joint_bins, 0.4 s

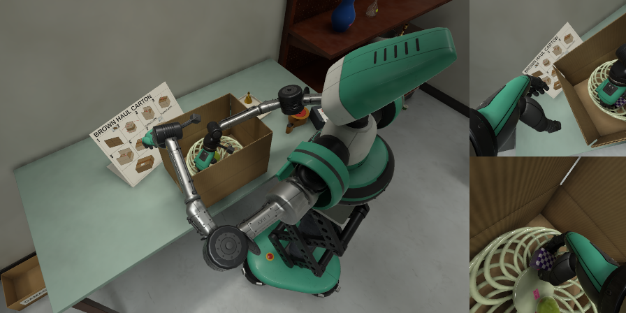R joints 73 -12 -93 49 88 -57 -29, 438 203 70, -5 -20 -98, 5 98 -20, 37, tips 15 19 124, 23 71 125, 6 72 125, -10 43 56, -22 42 51. L joints 105 86 -86 111 86 -69 17, 471 366 359, 1 0 -100, -99 17 -1, 75, tips 15 -1 125, 21 -92 125, 4 -91 126, -13 -93 121, -27 -94 107. Torso joints 330. Base. Camera -81 662 1104, 38 -46 -80, -77 -64 1

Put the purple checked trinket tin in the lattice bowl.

127 127 129 125 127 128 127 108 127 113 131 129 136 129 129 137 130 128 128 128 128 128 128 128 128 128 127 128 128 127 201 128 128 128 128 128 128 128 128 128 128 128 128 128 128 128 128 128 128 128
